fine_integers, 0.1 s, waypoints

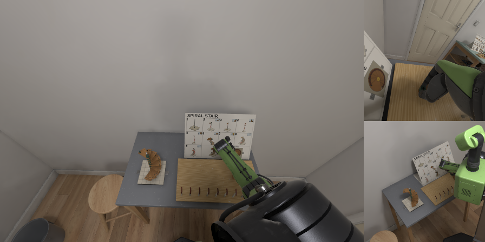R 318 -502 57, 7 -14 -99, -88 -48 0, 2, tips 15 34 124, 16 58 125, 6 45 63, -10 43 56. Base. Head -29 46. Camera 121 -38 860, 61 -33 -72, -48 -88 0
31815,-50210,5687,26265,-15524,2076,250,1512,3404,12396,1572,5841,12540,630,4466,6339,-982,4251,5552,0,0,0,-4986,8007

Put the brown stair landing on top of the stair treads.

31623,-57267,7509,27264,-12714,3404,0,1619,4834,11944,1790,4522,12052,622,4462,6321,-980,4255,5545,1,0,1,-4905,8018
